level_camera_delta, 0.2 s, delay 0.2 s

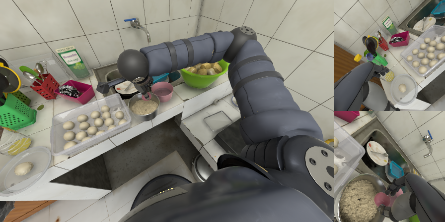R -87 336 361, 24 96 11, -39 -1 92, 29, tips 21 26 125, 21 66 126, 5 73 125, -10 37 59, -21 38 54. L -431 213 29, 0 100 0, 41 0 -91, 96, tips 15 12 123, 21 -106 124, 4 -106 125, -13 -107 122, -28 -104 102. Head -24 52. Camera 637, 0 79 62, 100 0 0

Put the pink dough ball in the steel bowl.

R490506485502500494499t500501500i500499500m499500500r500500500l500500500 L500500500 E501500
